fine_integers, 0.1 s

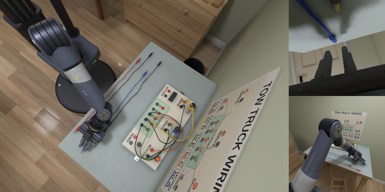R 520 -324 42, 0 -83 -56, 100 1 0, 23. Base. Camera 708 -175 831, -13 29 -95, 80 59 7
52034,-32386,4225,16253,16399,-8643,2311,0,0,0

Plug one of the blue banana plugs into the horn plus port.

51960,-32388,2864,16221,16465,-8508,1324,4,0,3
